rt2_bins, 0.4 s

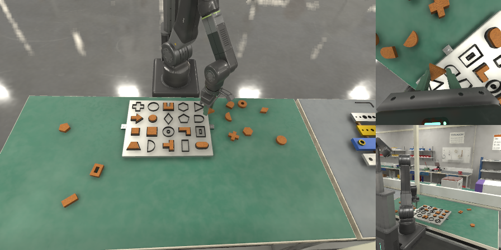R 344 143 69, 1 0 -100, 79 -61 0, 39. Base. Camera 1004 -47 853, -59 9 -80, 6 100 7

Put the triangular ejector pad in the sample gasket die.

0 93 98 121 129 129 151 254 128 128 128
